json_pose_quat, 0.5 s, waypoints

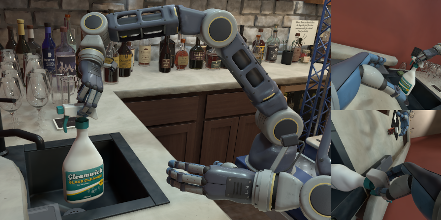R 792 -190 252, 45 5 -89, -10 99 0, 18, tips 12 23 104, 18 54 105, 4 54 105, -9 36 46. L 650 125 245, 9 -96 -25, -98 -5 -17, 81, tips 12 11 103, 17 -88 104, 4 -90 105, -11 -90 102. Camera 936 576 556, -40 -84 -36, -91 41 6
{"right": {"position": [0.792, -0.190, 0.252], "rotation": [0.235, -0.050, 0.971, 0.012], "gripper": 0.018, "thumb": [0.012, 0.023, 0.104], "index": [0.018, 0.054, 0.105], "middle": [0.004, 0.054, 0.105], "ring": [-0.009, 0.036, 0.046]}, "left": {"position": [0.650, 0.125, 0.245], "rotation": [0.369, 0.535, -0.584, 0.487], "gripper": 0.081, "thumb": [0.012, 0.011, 0.103], "index": [0.017, -0.088, 0.104], "middle": [0.004, -0.090, 0.105], "ring": [-0.011, -0.090, 0.102]}}

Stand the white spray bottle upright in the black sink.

{"right": {"position": [0.797, -0.198, 0.143], "rotation": [0.236, -0.049, 0.970, 0.011], "gripper": 0.003, "thumb": [0.013, 0.054, 0.091], "index": [0.017, 0.037, 0.098], "middle": [0.004, 0.039, 0.098]}, "left": {"position": [0.649, 0.125, 0.245], "thumb": [0.012, 0.011, 0.104], "index": [0.017, -0.089, 0.105]}}
